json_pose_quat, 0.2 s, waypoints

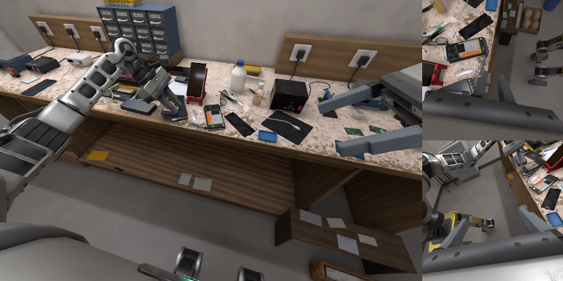R 350 -120 293, -8 81 -58, 99 -1 -15, 110. L 522 261 128, 11 -54 -83, -99 2 -15, 24. Camera 116 21 464, 64 18 -75, 27 -96 0
{"right": {"position": [0.350, -0.120, 0.293], "rotation": [0.367, -0.656, -0.599, -0.276], "gripper": 0.110}, "left": {"position": [0.522, 0.261, 0.128], "rotation": [0.150, 0.653, -0.700, 0.248], "gripper": 0.024}}

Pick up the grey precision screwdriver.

{"right": {"rotation": [0.367, -0.655, -0.599, -0.276]}, "left": {"position": [0.564, 0.255, 0.091], "rotation": [0.139, 0.610, -0.754, 0.200]}}
